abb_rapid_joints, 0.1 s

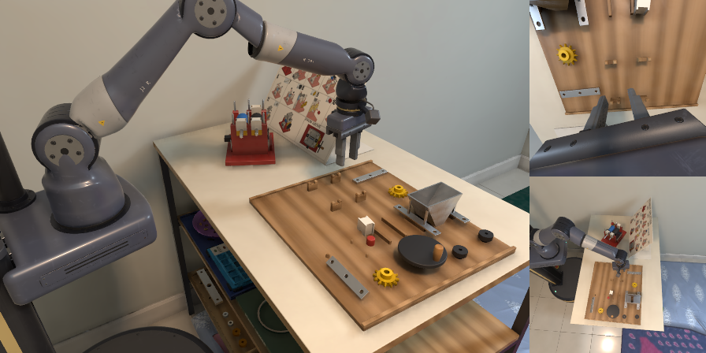R joints 25 58 51 0 70 66, 607 -252 958, 0 0 -100, -100 1 0, 38. Torso joints 550. Base. Camera -95 -792 1423, 54 67 -51, 76 -65 -3
MoveAbsJ [24.7,58.2,51.3,-0.2,70.2,66.0], vmax, fine, tool0;
g_MoveTo 37.8;
Set_torso [550.2];
Set_base [0.0,0.0,0.0];

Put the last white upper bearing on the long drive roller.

MoveAbsJ [30.1,58.9,51.9,-0.5,68.8,68.2], vmax, fine, tool0;
